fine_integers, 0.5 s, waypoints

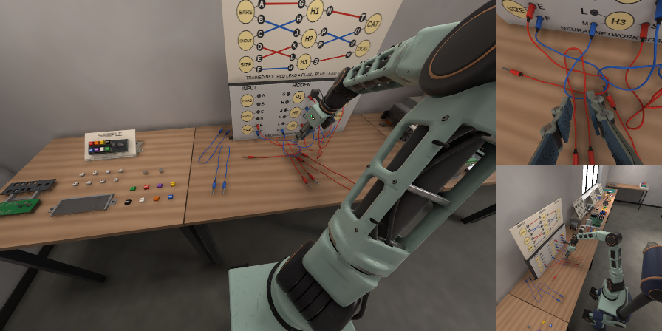R 550 -177 143, 34 18 -92, 45 -89 -1, 26. Base. Head -7 47. Camera -1 125 592, 67 -9 -73, -13 -99 0
55030,-17652,14339,-29057,-6918,-5746,2583,0,0,0,-1273,8255

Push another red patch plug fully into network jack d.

53387,-21686,5814,-27891,-9743,-5612,2583,5,8,0,-1272,8244
